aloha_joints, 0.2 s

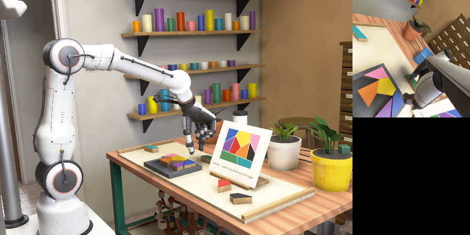R joints 0 2 109 0 44 -43, 610 42 86, -5 -12 -99, 92 38 -9, 30, tips 21 30 176, 22 103 178, 9 62 105, -14 57 93, -30 56 84. Torso joints 385. Base. Camera -204 -1054 483, 54 82 -20, 83 -56 -4
[-0.007, 0.034, 1.910, 0.007, 0.768, -0.745, 0.22, 0.021, 0.030, 0.176, 0.022, 0.103, 0.178, 0.009, 0.062, 0.105, -0.014, 0.057, 0.093, -0.030, 0.056, 0.084, 0.385, 0.000, 0.000, 0.000]

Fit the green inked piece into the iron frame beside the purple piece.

[-0.060, 0.068, 1.886, -0.223, 0.660, -0.318, 0.23, 0.021, 0.030, 0.176, 0.022, 0.103, 0.178, 0.009, 0.062, 0.105, -0.014, 0.057, 0.094, -0.030, 0.056, 0.084, 0.385, 0.000, 0.000, 0.000]
